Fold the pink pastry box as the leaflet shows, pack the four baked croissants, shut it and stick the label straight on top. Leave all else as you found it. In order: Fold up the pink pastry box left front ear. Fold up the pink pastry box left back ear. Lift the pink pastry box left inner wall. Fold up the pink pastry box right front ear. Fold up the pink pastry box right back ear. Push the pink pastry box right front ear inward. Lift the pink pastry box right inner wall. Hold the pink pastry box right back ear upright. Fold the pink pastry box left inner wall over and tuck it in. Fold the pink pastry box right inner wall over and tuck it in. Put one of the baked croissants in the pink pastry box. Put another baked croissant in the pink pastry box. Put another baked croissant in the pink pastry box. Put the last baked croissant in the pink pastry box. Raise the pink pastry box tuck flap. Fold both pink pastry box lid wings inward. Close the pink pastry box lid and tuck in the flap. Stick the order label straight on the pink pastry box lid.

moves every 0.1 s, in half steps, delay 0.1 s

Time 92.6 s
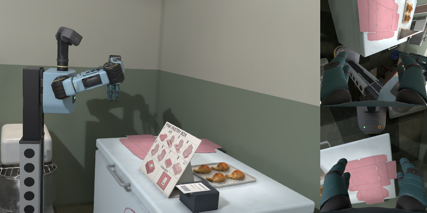C509 R432571771500600500482500598112t519434631i519566631m481566631r481434631e440528695 L426573840531564430528423443111t519566631i519434631m481434631r481566631e338564875

L633392535313422486500e504616458
L642416592299418504500e519624447
L654476636289420526500e536626437
L665560648285430551500e555624429
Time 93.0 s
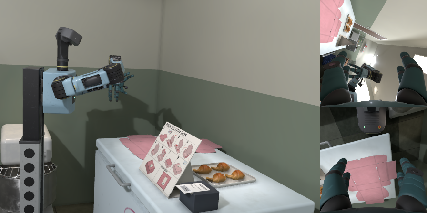C509 R432571771500600500482500598112t519434631i519566631m481566631r481434631e440528695 L449555846567479429526417549111t519566631i519434631m481434631r481566631e338581870

L675648621292444570500e574616422
L680714563311458586500e592602419
L675742497341470597500e608580420
L661728446380480603500e621556428
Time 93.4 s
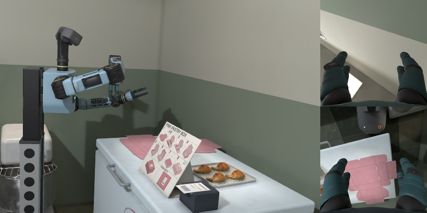C509 R432571771500600500482500598112t519434631i519566631m481566631r481434631e440528695 L478577867594465495513519597111t519566631i519434631m481434631r481566631e349600858

L640690414420492604500e631532436
L614640401453504600500e635510445
L589592401478516592500e635490452
L565552399491528583500e630472458
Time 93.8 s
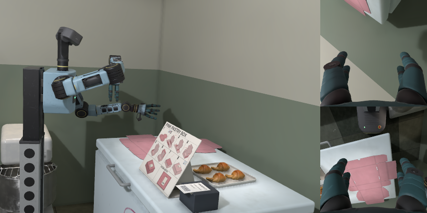C509 R432571770500600500482500598112t519434631i519566631m481566631r481434631e440528695 L503610854596527504481560578111t519566631i519434631m481434631r481566631e374607845

L546522396499538574500e624460463
L527500394502544565500e612454467
L511486396504546556500e598450469
L499476402504546546500e582450471
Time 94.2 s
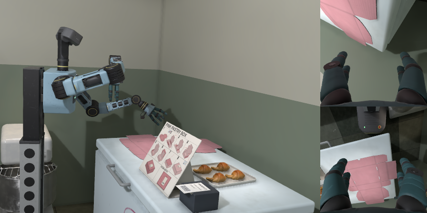C509 R432571770500600500482500598112t519434631i519566631m481566631r481434631e440528696 L509614837578561484477551583111t519566631i519434631m481434631r481566631e392601839

L491470415504542536500e567454474
L487472431504536529500e554460479
L487476448502528520500e540468484
L489482468500518514500
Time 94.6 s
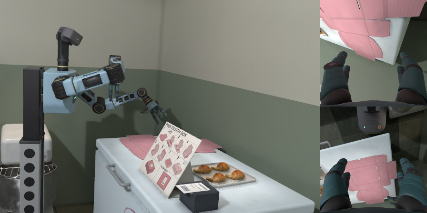C509 R432571770500600500482500598112t519434631i519566631m481566631r481434631e440528696 L507610824561574471486546588111t519566631i519434631m481434631r481566631e401594836

L493490483
L495494493500504503500
hold
hold
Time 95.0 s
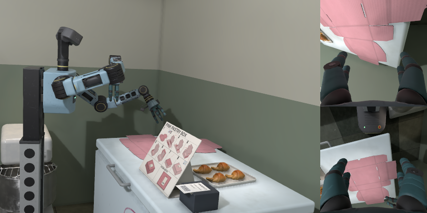C509 R432571770500600500482500598112t519434631i519566631m481566631r481434631e440528695 L506609822557576468489546588111t519566631i519434631m481434631r481566631e403593835

hold
hold
hold
L496498498
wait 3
R516516478503498500500 L497502500t500494500i500506500m500506500r500494500
R537532459506496501500 L497508500t500488500i500512500m500512500r500488500
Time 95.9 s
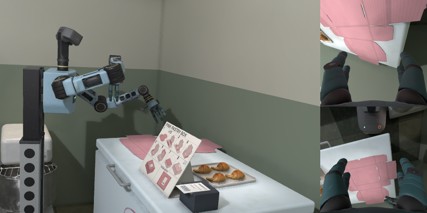C509 R432571770500600500482500598112t519434631i519566631m481566631r481434631e440528695 L506609822557576468489546588111t519566631i519434631m481434631r481566631e402593835

R551548441508494501500 L498512497t500488500i500512500m500512500r500488500
R558552434510492503500 L499514496t500489500i500511500m500511500r500489500
R558552434510494503500 L499514496t500489500i500511500m500511500r500489500
R558552436507494503500 L497512500t500489496i500511498m500511498r500489498
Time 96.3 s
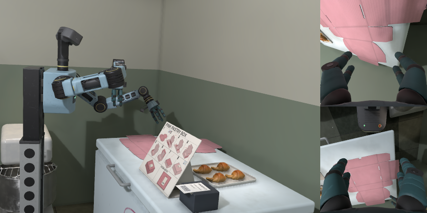C509 R440578762498600505479495598112t519434631i519566631m481566631r481434631e441536682 L506611822557576468489546588088t519552631i519447631m481447631r481553631e402594835

R556552438507494503500 L497512500t500489490i500511493m500511493r500489493
R556552438507494503500 L497512500t500484484i500512487m500512487r500488487
R558552436508492501500e483532436 L497514500t500486484i500516483m500516483r500484483
R558552436508492501500 L498514497t500489488i500513485m500513485r500487485
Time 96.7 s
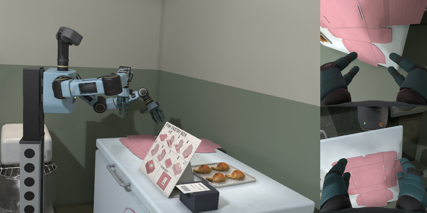C509 R449586753496600509476491597112t519434631i519566631m481566631r481434631e440541673 L506613822557576468489546588062t519538623i519459626m481460626r481541626e401594835

R559552435507494500500 L497514500t500501500i500502498m500502498r500498498
R558552436508494501500 L497514500t500493497i500511496m500511496r500489496
R558552436508494501500 L497514500t500498499i500502499m500502499r500498499
R558552436508494501500 L497514500t500490494i500513493m500513493r500486493
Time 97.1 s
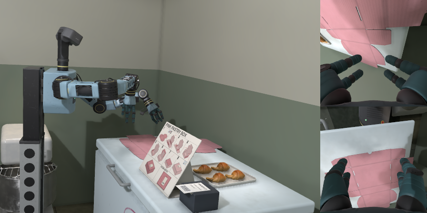C509 R459595743495599513472486595112t519434631i519566631m481566631r481434631e437546663 L506615822557576468489546588042t519529614i519470616m481470616r481530616e401595835

R556552438508494501500 L497514500t500489493i500518489m500518489r500482489
R556550438508494501500 L497514500t500500499i500500498m500500498r500500498
R557550439508492501500 L497514500t500506502i500492500m500492500r500508500
R559552438507492500500 L497514500i500488503m500488503r500512503
